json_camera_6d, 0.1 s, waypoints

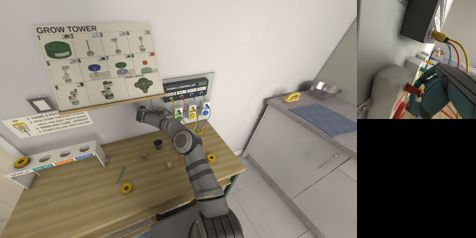R -90 -17 885, 3 30 95, 90 -43 11, 6, tips 14 26 90, 15 50 92, 5 38 52. Base. Head -20 40. Camera 744, 0 -77 -64
{"arm": {"position": [-0.090, -0.017, 0.885], "rotation": [-0.444, -0.851, 0.281, 0.896, -0.432, 0.108], "gripper": 0.006, "thumb": [0.014, 0.026, 0.090], "index": [0.015, 0.050, 0.092], "middle": [0.005, 0.038, 0.052]}, "base": [0.000, 0.000, 0.000], "head": [-0.350, 0.697]}

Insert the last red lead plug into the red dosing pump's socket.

{"arm": {"position": [-0.090, -0.018, 0.881], "rotation": [-0.444, -0.851, 0.280, 0.896, -0.432, 0.108], "gripper": 0.015, "thumb": [0.014, 0.018, 0.091], "index": [0.014, 0.059, 0.092], "middle": [0.005, 0.037, 0.056]}, "base": [0.000, 0.000, 0.000], "head": [-0.350, 0.701]}
